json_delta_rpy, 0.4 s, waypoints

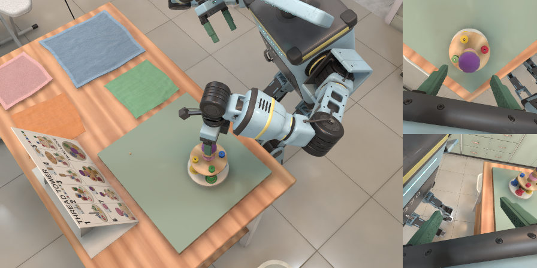R 326 -61 275, -21 74 -64, 83 48 28, 110. L 543 287 229, 0 0 -100, -69 -72 0, 81. Base. Camera 816 772 1202, -22 -46 -86, -90 43 0

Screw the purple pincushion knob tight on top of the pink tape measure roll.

{"right": {"position": {"x": -0.2, "y": 0.3, "z": -0.1}}, "left": {"position": {"x": -24.8, "y": 11.1, "z": 33.2}, "rotation": {"roll": 0.0, "pitch": 0.1, "yaw": 0.1}}}
